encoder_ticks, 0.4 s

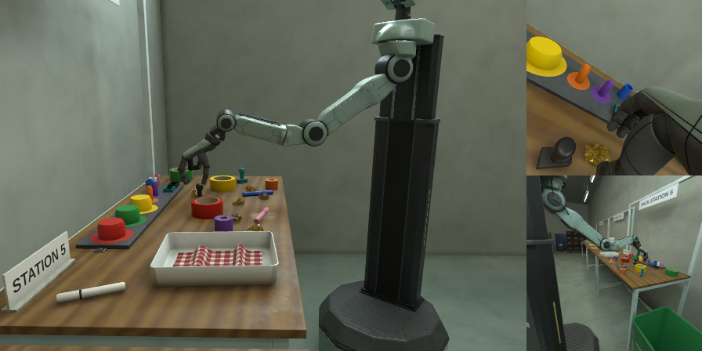R joints 40 48 57 -13 -70 21, 662 -528 908, -1 0 -100, 49 -87 0, 50, tips 19 22 149, 31 90 150, 8 91 150, -14 49 80. Torso joints 619. Base. Camera 1602 581 1246, -76 -62 -22, -63 77 1
2507,2589,2700,1899,1247,2287,50,19,22,149,31,90,150,8,91,150,-14,49,80,619,0,0,2048

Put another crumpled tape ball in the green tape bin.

2508,2574,2638,1891,1323,2307,19,19,39,149,31,74,150,8,74,150,-14,49,79,619,0,0,2048
